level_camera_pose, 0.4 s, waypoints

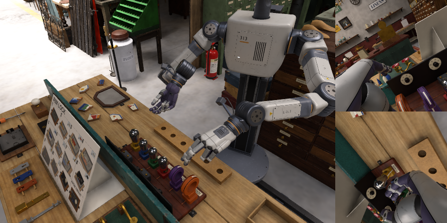R -94 603 815, -61 -1 -79, -14 99 10, 24, tips 15 27 124, 24 66 125, 7 67 125, -10 40 66, -21 39 59. L 63 601 522, -48 87 -13, 69 46 55, 96, tips 15 11 123, 24 -103 125, 6 -104 126, -10 -40 66, -22 -39 59. Base. Camera 794, -3 61 79, 100 6 0
R476651454439499421486599510024t500500500i500500500m500500500r500500500l500500500 L516650381452587487569546555096t500500500i500500500m500500500r500500500l500500500 B500500500

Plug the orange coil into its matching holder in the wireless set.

done
